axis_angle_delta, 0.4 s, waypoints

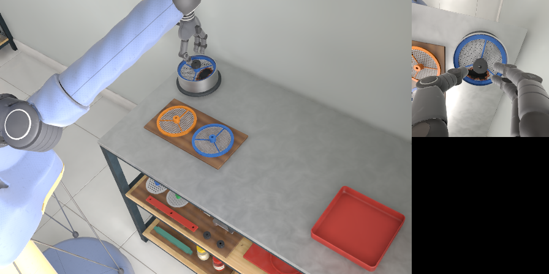R 811 -402 151, 0 0 -100, 98 -19 0, 52, tips 0 -38 176, 15 36 178, -15 36 178. Base. Camera -594 -1149 1458, 58 31 -75, 35 -93 -12

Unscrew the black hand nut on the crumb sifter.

position: 0.0 0.0 -0.2; gripper: 5.1; thumb: 0.0 0.0 0.0; index: 0.0 -0.1 0.0; middle: 0.0 -0.1 0.0
base: 0.0 0.0 0.0
